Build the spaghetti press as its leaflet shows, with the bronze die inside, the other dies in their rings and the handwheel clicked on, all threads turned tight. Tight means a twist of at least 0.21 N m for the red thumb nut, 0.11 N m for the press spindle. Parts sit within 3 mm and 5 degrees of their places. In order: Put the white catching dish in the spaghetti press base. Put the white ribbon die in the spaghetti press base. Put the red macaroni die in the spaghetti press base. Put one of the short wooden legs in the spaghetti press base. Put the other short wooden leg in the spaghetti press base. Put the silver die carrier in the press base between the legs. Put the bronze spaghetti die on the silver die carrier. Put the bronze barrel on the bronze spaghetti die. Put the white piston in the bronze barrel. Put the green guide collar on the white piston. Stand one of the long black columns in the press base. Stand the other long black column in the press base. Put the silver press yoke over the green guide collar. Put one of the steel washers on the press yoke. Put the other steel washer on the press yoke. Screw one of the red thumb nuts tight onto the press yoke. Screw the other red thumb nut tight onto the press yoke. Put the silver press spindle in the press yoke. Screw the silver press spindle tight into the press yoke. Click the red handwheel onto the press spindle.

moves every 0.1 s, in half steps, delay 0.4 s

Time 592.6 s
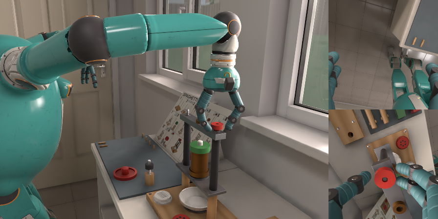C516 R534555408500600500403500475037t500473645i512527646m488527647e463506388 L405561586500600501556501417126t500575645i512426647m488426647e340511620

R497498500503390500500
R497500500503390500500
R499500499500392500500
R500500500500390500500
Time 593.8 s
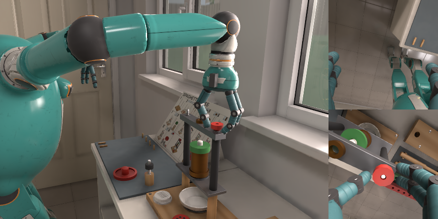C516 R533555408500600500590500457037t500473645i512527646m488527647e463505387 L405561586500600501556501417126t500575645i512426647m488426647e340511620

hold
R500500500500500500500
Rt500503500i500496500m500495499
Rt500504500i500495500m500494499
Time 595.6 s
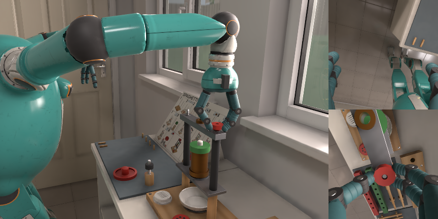C516 R533556408500600500600500500021t500481644i512521646m488517646e462505387 L405561586500600501556501417126t500575645i512426647m488426647e340511620

R504500502499612499500t500520491i500483494m500485494
R506500500499612499500t500523489i500481493m500483493
R506500500499612499500t500526487i500479492m500481492
R506500497499612499500t500527487i500478492m500480492
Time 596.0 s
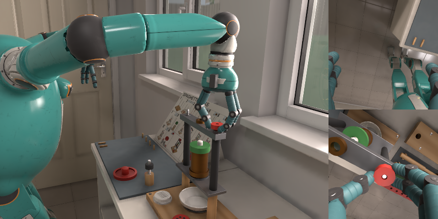C516 R533556408500600500569500428021t500481645i512520646m488517646e462504387 L405561586500600501556501417126t500575645i512426647m488426647e340511620

R506500497500614500500
R507500496500614500500
R506500495499612499500
R506500495497614500500
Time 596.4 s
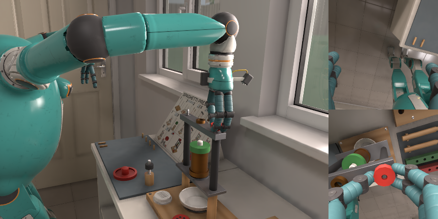C516 R533556409500600500495500400020t500481645i512520646m488517646e463505387 L405561586500600501556500417126t500575645i512426647m488426647e340511620

R506500492497614500500
R505500490499612499500
R503500492499612499500
R502500490497614500500
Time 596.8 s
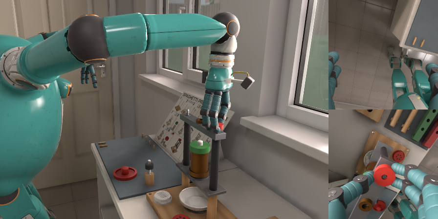C516 R533556409500600500422500437020t500481645i512520646m488517646e463505388 L405561586500600501556500417126t500575645i512426647m488426647e340511620

R502500490499614501500
R499500490497614500500
R497500491497612500500
R497500491499612499500
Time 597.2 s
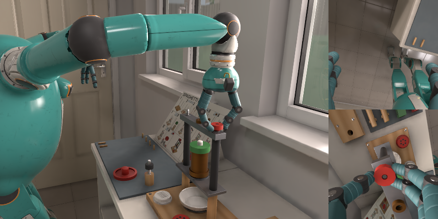C516 R534556409500600500403500524020t500482644i512520646m488517646e463505388 L405561586500600501556500417126t500575645i512426647m488426647e340511620

R496500493500614500500
R495500494499614501500
R495500494499612501500
R493500495499612501500
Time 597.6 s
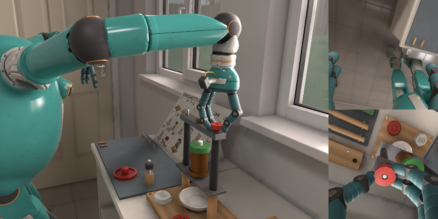C516 R534556408500600500443500582020t500482644i512520646m488517646e463505388 L406561586500600501556501417126t500575645i512426647m488426647e340511620

R494500497497612500500
R493500498497612500500e496492498
R494500500500606500500
R496500501500568500500
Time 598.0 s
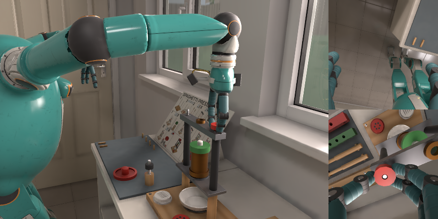C516 R534556408500600500523500597020t500482644i512520646m488517646e463505387 L406561586500600501556501417126t500575645i512426647m488426647e340511620

R497500500
hold
hold
Rt500514494i500488496m500489496
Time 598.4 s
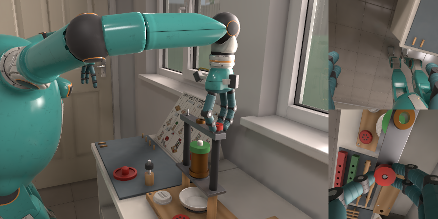C516 R533556407501600500581500559020t500482644i512520646m488517646e462504387 L405561586500600501556501417126t500575645i512426647m488426647e340511620

R497500500500494500500t500501500i500499500m500499500
R497500500500484500500t500499500i500501500m500501500
R497500500500470503500t500497500i500502500m500502500
R497500500500440503500t500497500i500503500m500503500
R500500500500408500500t500494500i500504500m500506500
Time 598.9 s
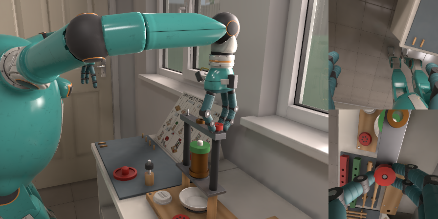C516 R533556407501600500580500560022t500481645i512521647m488518646e462504387 L405561586500600501556501417126t500575645i512426647m488426647e340511620

R500500500500392500500i500504500m500507500
R500500500500390500500i500502500m500506500
R501500499500392500500t500498501m500503500
R503500500501390501500i500499500m500501500
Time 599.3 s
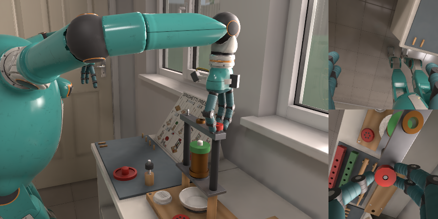C516 R533556407500600500548500588030t500477645i512525647m488522647e462504387 L405561586500600501556501417126t500575645i512426647m488426647e340511620

R503500500501390501500m500499500
R501500501501392499500
R501500501501390499500
R501500501500390500500
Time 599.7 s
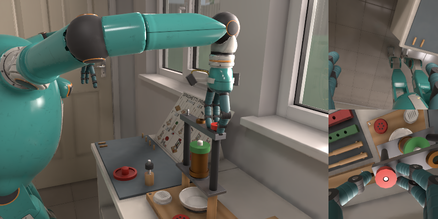C516 R533556407500600500469500595037t500473646i512527647m488528647e463505387 L405561586500600501556501417126t500575645i512426647m488426647e340511620

R501500501500390500500e500494503
R500500503500392500500
R500500503500390500500
R500500500501390501500
